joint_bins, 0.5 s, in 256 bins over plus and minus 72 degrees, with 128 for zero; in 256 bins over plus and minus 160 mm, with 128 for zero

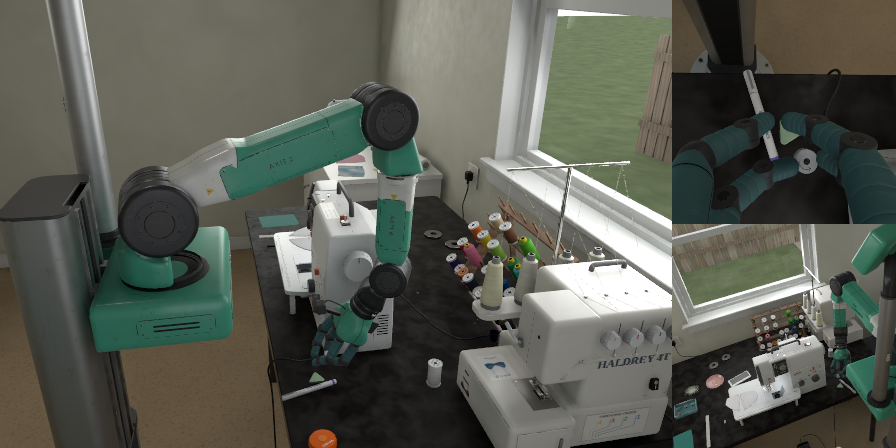R joints -8 66 115 33 30 -117, 337 107 74, -48 21 -85, 2 97 23, 5, tips 18 -15 147, 18 6 145, -18 35 146, -18 4 137. Torso joints 928. Camera 179 -853 795, 17 90 -40, 98 -19 0

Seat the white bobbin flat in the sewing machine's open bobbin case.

106 107 164 193 119 99 10 128 128 128 128 128 128 128 128 128 128 128 128 128
